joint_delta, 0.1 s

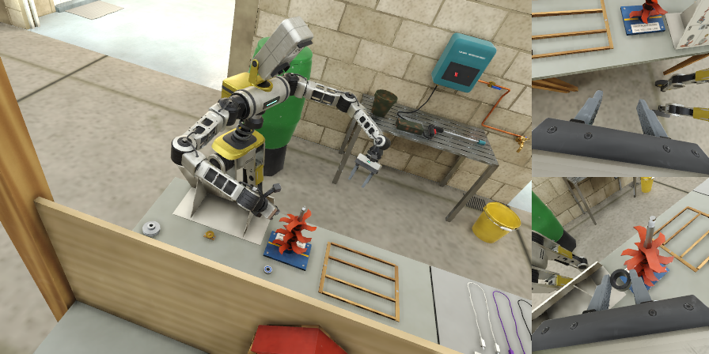R joints 79 79 -85 87 -45 75 -83, 432 -338 269, 9 73 -68, 99 -13 0, 32. L joints 87 32 -97 59 -59 70 -71, 576 145 220, -1 -50 -87, -100 1 0, 60. Torso joints 470. Base. Camera 812 -1104 1169, -37 65 -66, 76 62 18

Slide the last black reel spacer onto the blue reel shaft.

R587450476477498522566468 L501500500500500501500500 T499 B500500500
